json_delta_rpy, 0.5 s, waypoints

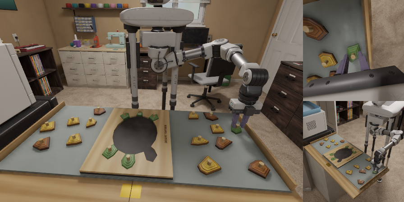R 687 279 41, 0 0 -100, 19 98 0, 29. Base. Camera 1147 -193 449, -86 14 -48, 16 99 1

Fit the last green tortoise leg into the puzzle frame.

{"arm": {"position": {"x": 0.0, "y": -0.2, "z": -1.2}, "grip": 0.01}, "base": {"forward": 0.1, "left": 0.1, "turn_left": 0.0}}
